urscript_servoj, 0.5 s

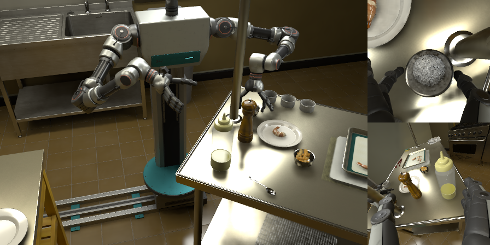R joints 50 37 -32 115 -109 59 -77, 568 -54 275, 52 78 -36, 76 -61 -23, 126, tips 0 -75 145, 23 74 147, 0 74 147, -23 74 147. L joints 23 79 -30 131 -108 73 -71, 403 326 42, 29 -16 -95, -47 -88 1, 96, tips 0 58 145, 23 -102 130, 0 -56 147, -23 -102 129. Torso joints 788. Base. Camera 1776 -356 1058, -78 19 -60, 24 97 0
servoj([0.8707, 0.6478, -0.5653, 2.0081, -1.8976, 1.0275, -1.3519]) # right
rq_move(0) # right
set_thumb([0.000, -0.075, 0.145]) # right
set_index([0.023, 0.074, 0.147]) # right
set_middle([0.000, 0.074, 0.147]) # right
set_ring([-0.023, 0.074, 0.147]) # right
servoj([0.3944, 1.3709, -0.5309, 2.2809, -1.8931, 1.2771, -1.2475]) # left
rq_move(61) # left
set_thumb([0.000, 0.058, 0.145]) # left
set_index([0.023, -0.102, 0.130]) # left
set_middle([0.000, -0.056, 0.147]) # left
set_ring([-0.023, -0.102, 0.129]) # left
set_torso([0.788])
set_base([0.000, 0.000, 0.0000])

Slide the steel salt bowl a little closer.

servoj([0.3946, 1.3705, -0.5311, 2.2811, -1.8946, 1.2774, -1.2468]) # left
rq_move(123) # left
set_thumb([0.000, 0.054, 0.145]) # left
set_index([0.023, -0.102, 0.129]) # left
set_middle([0.000, -0.043, 0.147]) # left
